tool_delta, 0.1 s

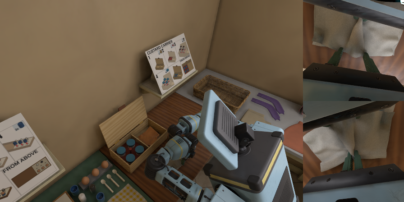R 156 1127 777, 4 100 -4, -66 0 -75, 7. L 232 1127 718, -2 100 1, 66 1 75, 62. Base. Camera 1141, 0 65 76, 100 0 0

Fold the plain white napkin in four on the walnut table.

R500500501500500500497 L500500502500500500502 B500500500
